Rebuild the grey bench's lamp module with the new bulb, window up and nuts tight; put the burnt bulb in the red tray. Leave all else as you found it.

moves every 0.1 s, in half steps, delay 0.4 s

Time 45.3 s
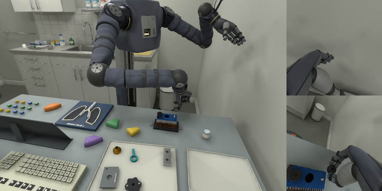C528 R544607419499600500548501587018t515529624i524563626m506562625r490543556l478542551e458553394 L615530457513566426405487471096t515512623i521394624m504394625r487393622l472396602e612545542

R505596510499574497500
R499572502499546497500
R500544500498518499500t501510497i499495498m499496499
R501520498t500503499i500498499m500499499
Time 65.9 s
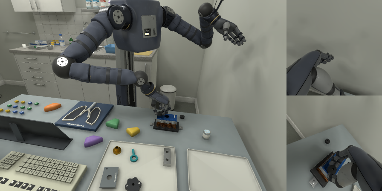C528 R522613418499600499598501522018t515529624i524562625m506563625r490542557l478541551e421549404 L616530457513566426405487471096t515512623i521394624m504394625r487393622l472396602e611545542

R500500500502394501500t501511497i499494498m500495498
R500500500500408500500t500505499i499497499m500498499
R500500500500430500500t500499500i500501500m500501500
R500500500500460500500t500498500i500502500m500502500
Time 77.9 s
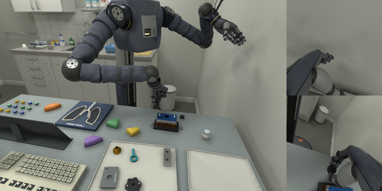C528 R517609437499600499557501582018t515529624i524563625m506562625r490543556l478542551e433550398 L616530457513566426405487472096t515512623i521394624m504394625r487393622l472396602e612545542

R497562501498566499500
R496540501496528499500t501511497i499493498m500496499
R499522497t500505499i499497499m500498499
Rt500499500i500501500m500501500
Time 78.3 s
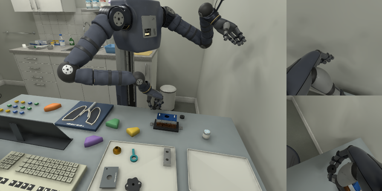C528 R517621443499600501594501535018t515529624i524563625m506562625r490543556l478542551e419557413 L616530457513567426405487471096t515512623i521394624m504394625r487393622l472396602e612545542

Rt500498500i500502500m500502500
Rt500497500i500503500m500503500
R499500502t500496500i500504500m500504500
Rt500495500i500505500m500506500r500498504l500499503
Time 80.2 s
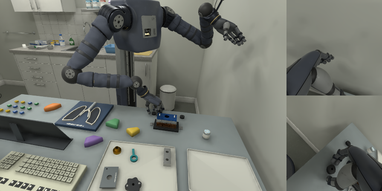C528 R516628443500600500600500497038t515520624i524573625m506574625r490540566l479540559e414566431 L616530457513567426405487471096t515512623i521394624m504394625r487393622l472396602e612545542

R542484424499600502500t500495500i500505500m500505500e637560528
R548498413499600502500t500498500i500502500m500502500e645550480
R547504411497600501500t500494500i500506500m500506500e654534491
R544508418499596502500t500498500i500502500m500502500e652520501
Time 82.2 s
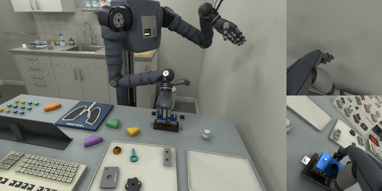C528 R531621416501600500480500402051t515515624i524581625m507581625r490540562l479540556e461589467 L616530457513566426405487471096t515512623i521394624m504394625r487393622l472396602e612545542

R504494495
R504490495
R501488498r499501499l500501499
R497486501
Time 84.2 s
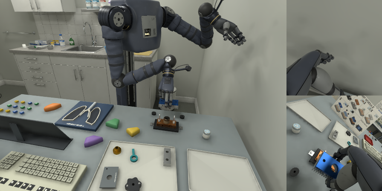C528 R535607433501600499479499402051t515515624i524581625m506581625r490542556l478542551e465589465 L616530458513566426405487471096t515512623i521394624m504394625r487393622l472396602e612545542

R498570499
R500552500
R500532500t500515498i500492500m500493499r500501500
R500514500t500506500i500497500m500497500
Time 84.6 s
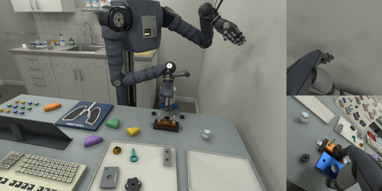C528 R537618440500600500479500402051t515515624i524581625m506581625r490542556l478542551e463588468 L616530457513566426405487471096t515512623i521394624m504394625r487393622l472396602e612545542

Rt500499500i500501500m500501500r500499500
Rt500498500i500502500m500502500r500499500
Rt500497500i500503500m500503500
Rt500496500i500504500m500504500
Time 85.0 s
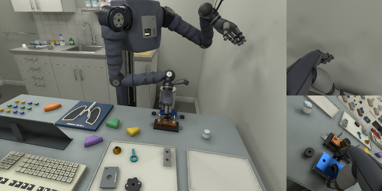C528 R537631440500600500479500402051t515515624i524581626m506581625r490542556l478542551e461588469 L616530457513566426405487471096t515512623i521394624m504394625r487393622l472396602e612545542

Rt500493500i500505500m500505500r500500503l500500502
Rt500495500i500503500m500503500r500499504l500499503
Rr499501505l501497504
Rr500499505l501498505
Rr500499505l500500503
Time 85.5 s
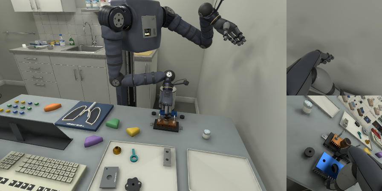C528 R537631440500600500479500402060t515510625i524585626m506585626r490542556l478542551e461588469 L616530457513566426405487471096t515512623i521394624m504394625r487393622l472396602e612545542

Rl500500503
Rr500500502
Rr500500502
Rr500500501l500500501
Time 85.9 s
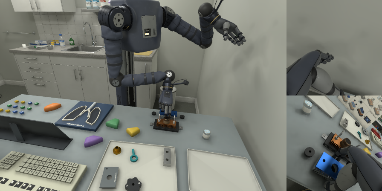C528 R537631440500600500479500402066t515506625i524587626m506587626r490541563l479539556e461588469 L616530457513566426405487471096t515512623i521394624m504394625r487393622l472396602e612545542

R500498500
R500470500498502499500t501504500i500499500m500498500
R499432502497504497500t500501500i500500499e506500496
R497418503495510490500t500503500i500499500
R496426501490520481500t500501500i500499500m500498500e502500501
R496438499487524478500t500502500i500498500e502500501
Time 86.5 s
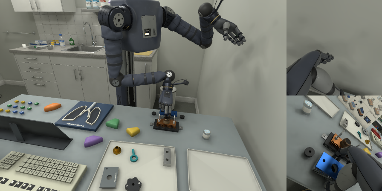C528 R537631440500600500479500402066t515506625i524587626m506587626r490540566l478539559e461588469 L616530457513566426405487471096t515512623i521394624m504394625r487393622l472396602e612545542

R494444492487526478500t500507500i499495500m500496499r500500498l501500499e501500504
R493458485487526478500t500503500i500496500m500498500r500500501l501500501
R490476475487526478500t500505500m500497500r500500499l501500500
R489490466487524476500t500501500i500499500r500500501l500500501
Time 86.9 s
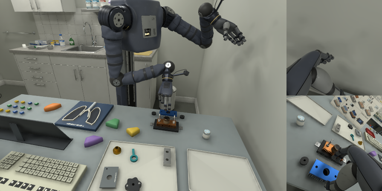C528 R536615440508600495471498404062t515509625i524586625m506585626r490540566l478539559e462588469 L616530457513566426405487471096t515512623i521394624m504394625r487393622l472396602e612545542

R485498459487524478500t500504500i500498500m500498500
R485504454485526478500t500501500m500498500
R485506454485526476500t500503500i500498500m500498500
R486506455487524476500t500501500e482500491
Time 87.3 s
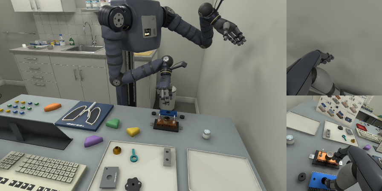C528 R536606437522596482453495412054t515513625i524582625m506582625r490540566l479539559e461588470 L616530458513566426405487471096t515512623i521394624m504394625r487393622l472396602e612545542

R486506455487524478500t500503500i500498500m500498500
R489516460488522481500t500501500
R490528469490516486500t500504500i500498500m500498500
R493540483494510492500t500499500i500498500
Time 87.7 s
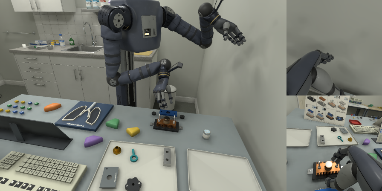C528 R533606426534588467436496423049t515516625i524580625m506579625r490540566l479539560e456588470 L616530457513566426405487471096t515512623i521394624m504394625r487393622l472396602e612545542

R498550495t500499500i500498500
R500554500
R500554500e496500494
R500536500
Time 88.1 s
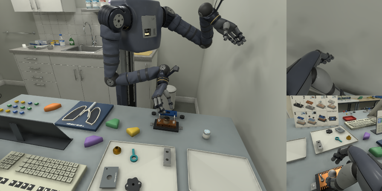C528 R531609417539580454425499434045t515518625i524578625m506577625r490540566l479539560e453588469 L616530457513566426405487471096t515512623i521394624m504394625r487393622l472396602e612545542

R500514500
hold
hold
Rt500502500i500499500m500499500
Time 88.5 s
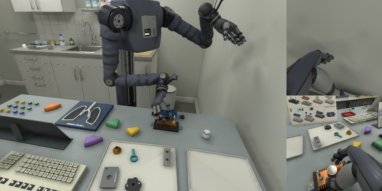C528 R530621417540579453423500436044t515517625i524577625m506577625r490540566l479539560e452588469 L616530458513566426405487471096t515512623i521394624m504394625r487393622l472396602e612545542

Rt500507499i500497499m500497499r500500499l500500499
Rt500510498i500495499m500495499r500500497l500500497
Rt501511498i500494499m500494499l501500497
Rt501509499i500495500r500500497
Rt501507499i499496500m500496499r500500497l501501498
Rt500507499i499496500m500496500l501500498
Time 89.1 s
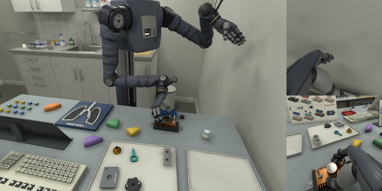C528 R530622417540579453424500436041t515519625i524575625m506576625r490540566l479539559e452588469 L616530457513566426405487471096t515512623i521394624m504394625r487393622l472396602e612545542

R499500497i499495500m500496500r500500497l500500498
Rt500507498i500495499r500500497l500500498
Rt501509498i500494499m500496499l500500498
Rr500501497l500501498
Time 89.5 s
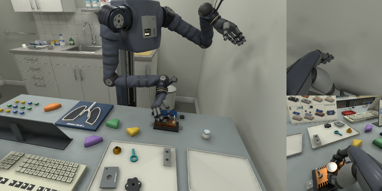C528 R530622417540579453424500435028t516527623i524570625m506570624r490540562l479540556e452588469 L616530458513566426405487471096t515512623i521394624m504394625r487393622l472396602e612545542

Rt501510498l500501498
hold
R500494500
R500480500r499501499l500501499
R501462498
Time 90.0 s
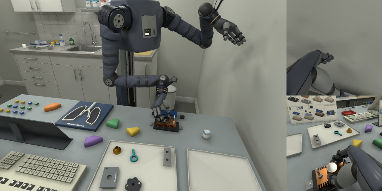C528 R530622417540579453424500436026t515527624i524568625m506568624r490540558l479540553e452588469 L616530458513566426405487471096t515512623i521394624m504394625r487393622l472396602e612545542

R500442500
R495426496r500502499e506500494
R486416486e503502486
R469426468500502500500e492500480
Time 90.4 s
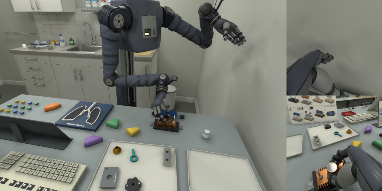C528 R530620417540579453424500436026t515527624i524569625m506568625r490541557l478541551e452588469 L616530457513566426405487471096t515512623i521394624m504394625r487393622l472396602e612545542

R445456446500504500500e469498474
R429482430500506500500e449492469
R421494425500506500500e441488468
R421496425498506499500e439486470
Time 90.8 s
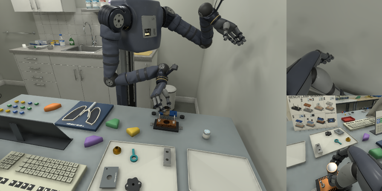C528 R528604414540579453424500436026t515527624i524569625m506568625r490543556l478542551e453588468 L616530458513566426405487471096t515512623i521394624m504394625r487393622l472396602e612545542

R423496426497508501500e441484470
R423494424499508502500e444480472
R423494424500506500500e446478474
R423496426500506500500e446476474
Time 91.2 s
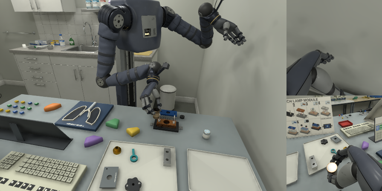C528 R515600401538579452421501438026t515527624i524569625m506568625r490543556l478542551e443586462 L616530457513566426405487471096t515512623i521394624m504394625r487393622l472396602e612545542

R423496426500506500500e449474475
R423494426500506500500e453474477
R423494426497508501500e457474478
R423496426497508501500e461474478
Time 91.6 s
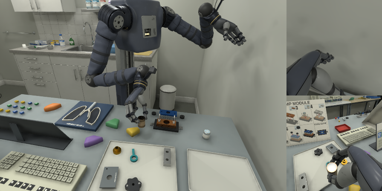C528 R496599383536579450418500442026t515527624i524569625m506568625r490543556l478542551e431582456 L616530457513566426405487471096t515512623i521394624m504394625r487393622l472396602e612545542

R423498426500506500500e465474479
R423498426500506500500e469474478
R421498425500506500500e474474478
R423502426500508500500e478478477
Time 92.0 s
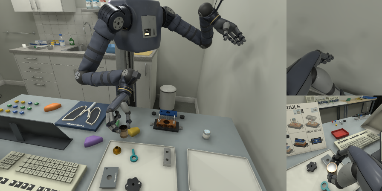C528 R479598366533579448416500447026t515527624i524569625m506568625r490543556l478542551e420577450 L616530457513566426405487471096t515512623i521394624m504394625r487393622l472396602e612545542

R422504427499510502500t502510498e485482476
R424506428499512502500e491486471
R426506429500512500500e496488469
R426508429500514500500e501488467
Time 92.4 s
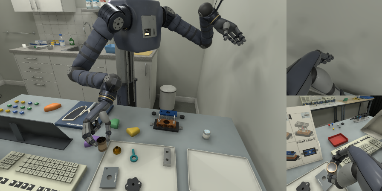C528 R462598350531579447413501450026t515527624i524569625m506568625r490543556l478542551e413571446 L616530457513566426405487471096t515512623i521394624m504394625r487393622l472396602e612545542

R424510428499514502500e505488462
R424512428497514501500e508488458
R426514429498514499500e512488455
R426514429500514500500e514486450
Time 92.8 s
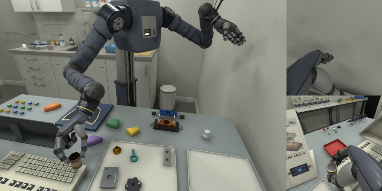C528 R447599336527579445410500456026t516527624i524569625m506568625r490543556l478542551e411567440 L616530457513566426405487471096t515512623i521394624m504394625r487393622l472396602e612545542

R426514429499514502500e518484445
R426514429499514502500e523480442
R426514429500516500500e531476437
R438512442500514500500e532478441
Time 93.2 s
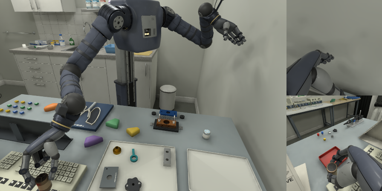C528 R428603318521579442406501467026t516527624i524569625m506568625r490543556l478542551e412564431 L616530457513566426405487471096t515512623i521394624m504394625r487393622l472396602e612545542

R468506470
R492500493
R501498503
hold
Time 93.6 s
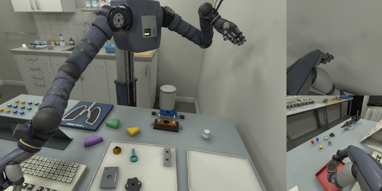C528 R414605304515579440403501476026t516527624i524569625m506568625r490543556l478542551e417560418 L616530457513566426405487471096t515512623i521394624m504394625r487393622l472396602e612545542

hold
R500534500
R500568500
R502578501
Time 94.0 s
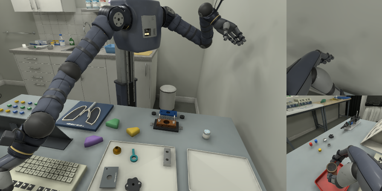C528 R409606300513579440402501479026t516527624i524569625m506568625r490543556l478542551e419558414 L616530457513566426405487471096t515512623i521394624m504394625r487393622l472396602e611545542

R502566501
R501548503
R501530503t501507498i499496499m500498499
R500512500t500502500i500499500m500499500
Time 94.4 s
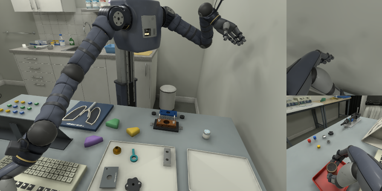C528 R409616300513579440402501479026t516527624i524569625m506568625r490543556l478542551e423560413 L616530457513566426405487471096t515512623i521394624m504394625r487393622l472396602e612545542

Rt500499500i500501500m500501500
R499502502t500498500i500502500m500502500
Rt500497500i500504500m500504500
Rt500496500i500504500m500505500
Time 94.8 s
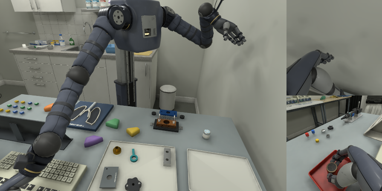C528 R409625300513579440402500479026t516527624i524569625m506568624r490543556l478542551e429562411 L616530457513566426405487471096t515512623i521394624m504394625r487393622l472396602e612545542

Rt500493500i500505500m500505500r500498504l500498504
Rl500499503
Rt499496500m500502501r500498507l501498506
Rr500500504
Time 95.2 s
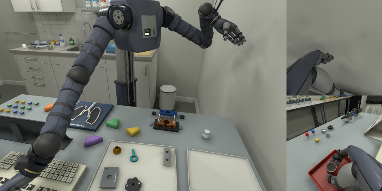C528 R409625300513579440402500479032t516524624i524572625m506571625r490543556l478542551e429562410 L616530457513566426405487471096t515512623i521394624m504394625r487393622l472396602e611545542

Rr500500502l500500503
Rt500499500r500500502l500500502
Rr500500502l500500502
hold
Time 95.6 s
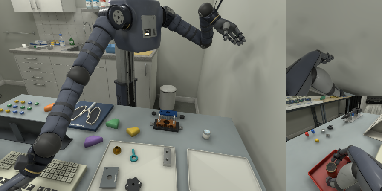C528 R409625300513579440402500479042t516518624i524576625m506575625r490541560l478540554e429562410 L616530457513566426405487471096t515512623i521394624m504394625r487393622l472396602e611545542

Rr500500502
R500496500
R500482500r500499501
R500462500
R499436502e460488516
R504418506e451484519
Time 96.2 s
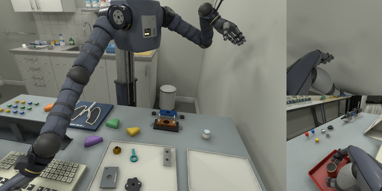C528 R409625300513579440402500479044t515517624i524576625m506576626r490541565l478539559e429562410 L616530457513566426405487471096t515512623i521394624m504394625r487393622l472396602e612545542

R524420521503494503500
R547434540504488506500
R566456558504482506500
R576476567506480506500e468508548
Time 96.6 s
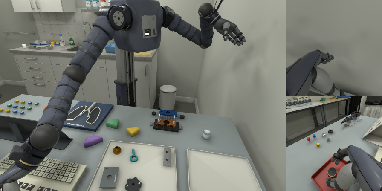C528 R409615300513579440402500479044t515517624i524576625m506576626r490540566l478539559e425561413 L616530457513566426405487471096t515512623i521394624m504394625r487393622l472396602e611545542

R579484571506480508500e474506544
R581484569506480508500e480506538
R581484569506480508500e484506533
R581486569506480506500e489504526
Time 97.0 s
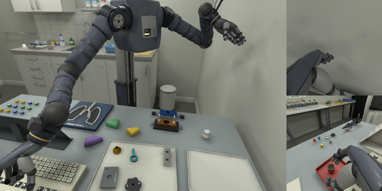C528 R418603308515580442404498472044t515517624i524576625m506576626r490540566l478539559e415561421 L616530457513566426405487471096t515512623i521394624m504394625r487393622l472396602e612545542

R582486568506480506500e493504519
R585488566506480508500e498504512
R586490563506480508500e503506503
R588492561508480507500e510506497
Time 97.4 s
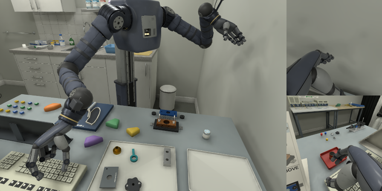C528 R438599325518584449410492457044t515517624i524576625m506576626r490540566l478539559e410562429 L616530457513566426405487471096t515512623i521394624m504394625r487393622l472396602e612545542

R592494556508478507500e515508488
R594496553507476509500e519508481
R594500551507474511500e527510478
R595500549509474512500e535514474
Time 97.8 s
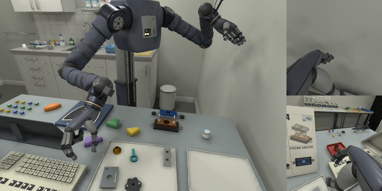C528 R456596339519587455418489444044t515517624i524576625m506576626r490540566l478539559e410563432 L616530458513566426405487471096t515512623i521394624m504394625r487393622l472396602e612545542

R596504545509474510500e544518473
R598504541507474509500e552520474
R598506541507474509500e558522474
R600506542507476509500e566522477
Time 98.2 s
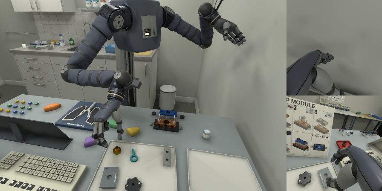C528 R476596351520591463430487429044t515517624i524576625m506576626r490540566l478539559e414565429 L616530457513566426405487471096t515512623i521394624m504394625r487393622l472396602e612545542

R600506540507476509500e571522481
R600506540509474510500e574520484
R598508539509474510500e575520486
R598506539507474509500e579516488
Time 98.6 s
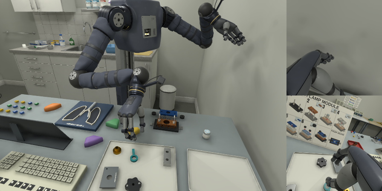C528 R498597361519594472446486417044t515517624i524576625m506576626r490540566l478539559e425569423 L616530457513566426405487471096t515512623i521394624m504394625r487393622l472396602e612545542

R598506539507474509500e580514490
R600506542507476509500e583510494
R600508542507476509500
R600506540507474509500
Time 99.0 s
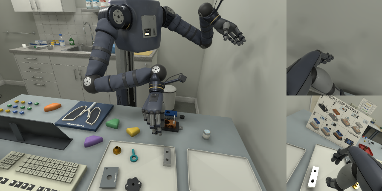C528 R519599370516597481464488408044t515517624i524576625m506576626r490540566l478539559e442574419 L616530457513566426405487471096t515512623i521394624m504394625r487393622l472396602e612545542

R600506540507474509500
R598506541507474509500
R598506541507476509500e583486504
R598508539507476509500e583482504
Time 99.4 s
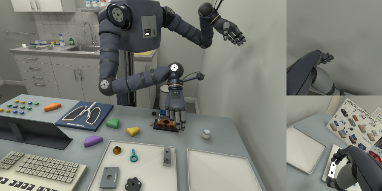C528 R541600379511599489482491402044t515517624i524576625m506576626r490540566l478539559e460576417 L616530457513566426405487471096t515512623i521394624m504394625r487393622l472396602e612545542

R591518537507476509500e576482512
R578532532506480508500e562486518
R548550521503488503500e534496518
R518562509e507508515
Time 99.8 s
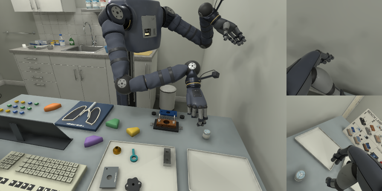C528 R562602388505600496501496400044t515517624i524576625m506576626r490540566l478539559e479575418 L616530457513566426405487471096t515512623i521394624m504394625r487393622l472396602e612545542

R499544502
R496514499
hold
hold
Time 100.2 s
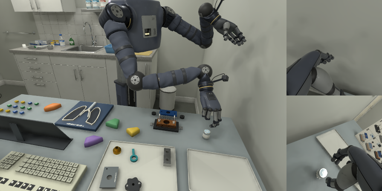C528 R576610394499600500514500401044t515517624i524576625m506576626r490540566l478539559e492572422 L616530458513566426405487471096t515512623i521394624m504394625r487393622l472396602e611545542

R498526499
R498552499
R498556499
R498544499
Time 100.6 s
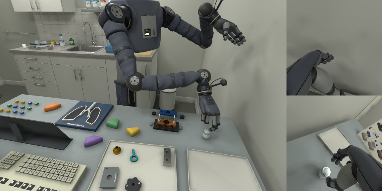C528 R576614394500600500514500401044t515517624i524576625m506576626r490540566l478539559e492573423 L616530457513566426405487471096t515512623i521394624m504394625r487393622l472396602e612545542

R499524502
hold
R500500500
Rt500504500i500496500m500495500
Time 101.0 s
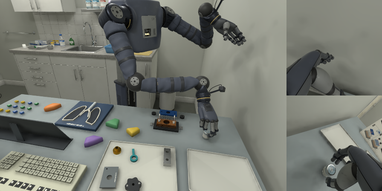C528 R576624394500600500513500401044t515517624i524576625m506576626r490540566l478539559e491574425 L616530457513566426405487471096t515512623i521394624m504394625r487393622l472396602e612545542

Rt500512500i500488500m500487500
Ri500488500m500487500
Rt500511500i500492500m500494499
Rt500500499i500499500
